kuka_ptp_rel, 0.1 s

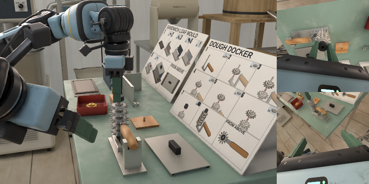R joints 102 35 -33 120 -89 88 10, 466 -85 235, 26 71 -65, 92 -38 -4, 110. L joints -33 132 78 92 -73 96 -141, 539 286 150, 0 0 -100, 8 100 0, 27. Torso joints 344. Camera 589 -499 434, 1 94 -33, 100 -1 -1

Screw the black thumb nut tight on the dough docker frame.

L: PTP_REL {A1 -0.04, A2 -0.02, A3 0.01, A4 -0.15, A5 0.00, A6 0.00, A7 -4.92}
L: GRIP(0.5)
